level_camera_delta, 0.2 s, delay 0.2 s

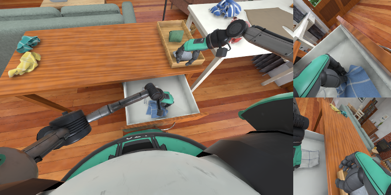R 202 386 388, -6 100 4, -90 -7 43, 30, tips 15 24 124, 22 70 126, 4 70 125, -12 69 122, -28 72 110. L 128 597 217, -6 100 -1, -98 -6 -18, 0, tips 16 -40 125, 21 -54 126, 4 -48 126, -13 -47 122, -28 -49 110. Base. Head -10 58. Camera 1271, 2 91 42, 100 -2 0

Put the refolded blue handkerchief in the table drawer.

R500500500500500500501t500500500i500500500m500500500r499500500l500499500 L508505503500500501500t502475490i499515494m501507496r500499500l500499500 B500500500
